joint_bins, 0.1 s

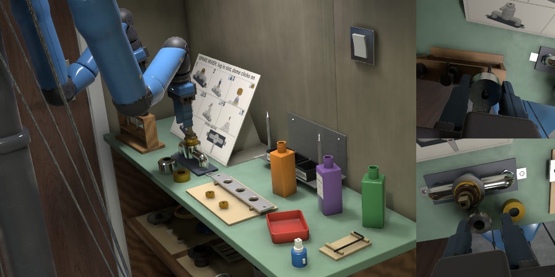R joints -39 18 87 0 -105 44, 441 74 159, 0 0 -100, -8 -100 0, 40. L joints 18 1 123 0 -110 -23, 444 332 237, 23 8 -97, -8 -99 -10, 38. Torso joints 785. Base. Camera -453 -1584 801, 47 81 -35, 84 -54 -10

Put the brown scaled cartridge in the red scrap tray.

128 135 118 128 131 128 109 128 128 128 128 128 128 76 128 128 128 128
